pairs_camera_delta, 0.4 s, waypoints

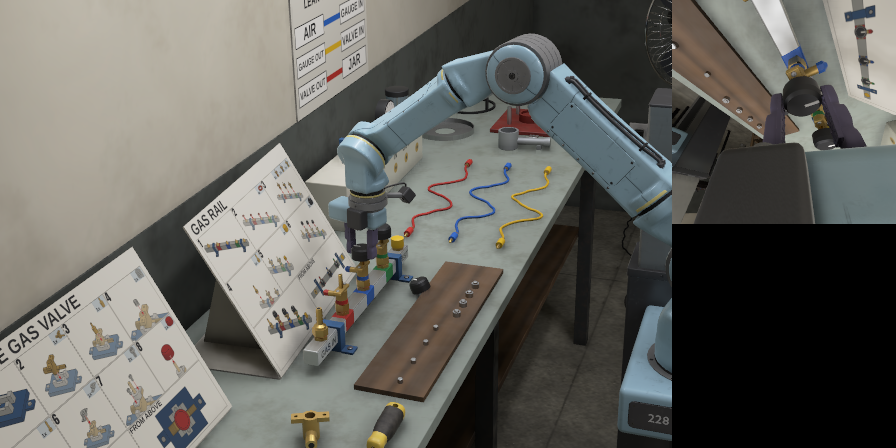R 61 49 1904, 4 92 40, -78 -22 59, 36. Base. Camera 925, -5 -92 -39

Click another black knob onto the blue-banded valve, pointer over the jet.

position x=+0 y=-2 z=-1 grip=+12 | base forward=+0 left=+0 turn_left=+0.0
